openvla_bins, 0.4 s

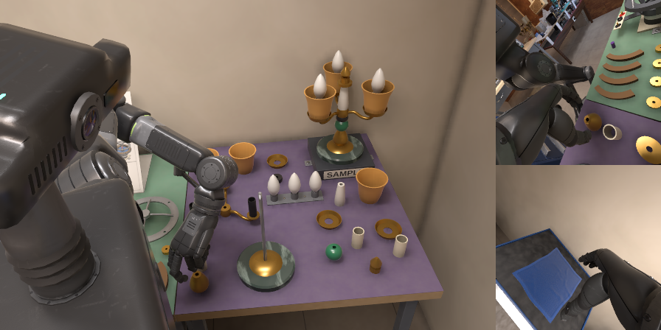R 329 280 90, 8 78 63, 93 -29 24, 96, tips 15 -12 123, 21 106 124, 4 106 125, -13 107 122, -28 104 102. L -121 217 902, 9 78 62, 62 -53 58, 58, tips 15 -10 125, 24 -84 126, 6 -84 125, -10 -40 66, -22 -39 60. Base. Camera 811, -8 -78 -62

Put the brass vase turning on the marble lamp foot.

128 128 128 128 128 128 255 128 128 128 128 128 128 128 128 128 128 128 128 128 128 128 128 132 132 128 128 128 156 128 128 128 128 128 128 128 128 128 128 128 128 128 128 128 128 128 128
